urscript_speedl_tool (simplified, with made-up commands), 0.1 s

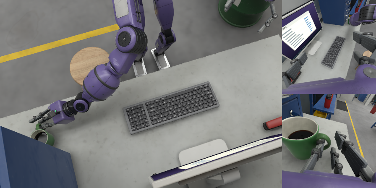R -470 1183 248, -86 42 -29, -32 -1 95, 24. L 340 817 535, -58 46 -67, -77 -4 64, 128. Camera 1240, -1 95 31, 100 1 0

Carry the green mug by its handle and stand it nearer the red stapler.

right: speedl(in_tool([0.000, -0.001, -0.001, 0.01, 0.01, 0.04]), a=5)
right: rq_move(207)
left: speedl(in_tool([0.000, 0.000, -0.001, 0.00, 0.00, 0.00]), a=5)
left: rq_move(0)
